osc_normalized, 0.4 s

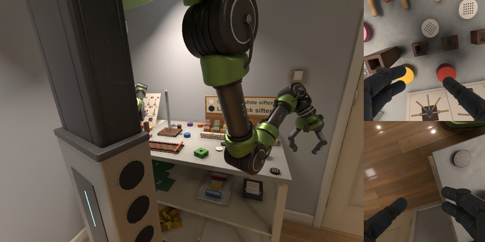R 513 -393 121, 0 -1 -100, -4 100 -1, 47, tips 0 -32 145, 12 31 146, -12 31 147. L 488 672 121, 0 -1 -100, 2 100 -1, 51, tips 0 35 146, 12 -33 146, -12 -33 146. Base. Camera -277 -403 478, 73 61 -31, 63 -78 -6

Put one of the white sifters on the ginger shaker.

[0.177, 0.526, 0.087, 0.012, -0.002, 0.439, 0.25, 0.000, 0.000, 0.000, 0.000, 0.000, 0.000, 0.000, 0.000, 0.000, -0.337, 0.009, -0.249, -0.002, 0.008, 0.124, 0.19, 0.000, 0.000, 0.000, 0.000, 0.000, 0.000, 0.000, 0.000, 0.000, 0.000, 0.000, 0.000]
